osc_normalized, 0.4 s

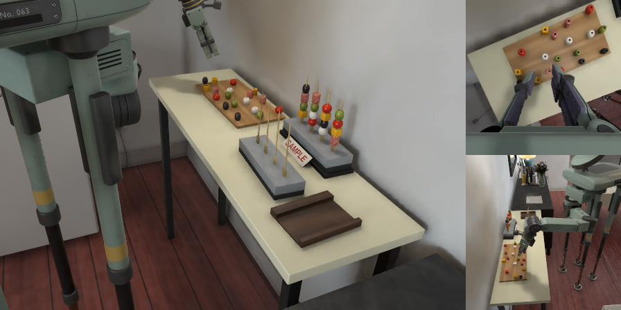R 773 190 168, 25 -29 -92, -76 -65 0, 31. Base. Camera -249 -710 598, 67 52 -53, 63 -78 4

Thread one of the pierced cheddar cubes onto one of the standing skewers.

[0.021, 0.104, -0.315, 0.317, 0.228, -0.233, 0.48, 0.000, 0.000, 0.000]
